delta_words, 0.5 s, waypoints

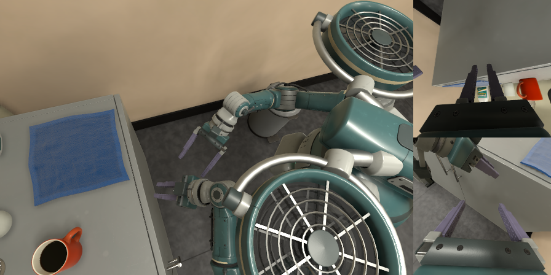R 45 675 190, -46 67 -58, -78 0 62, 80. L -52 683 107, -72 69 13, -17 0 -98, 22. Camera 1475, 12 92 38, 99 -13 0

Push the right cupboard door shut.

R right 0 tipaway 0 L right 30 up 20 near 5 tipaway 0 open 58
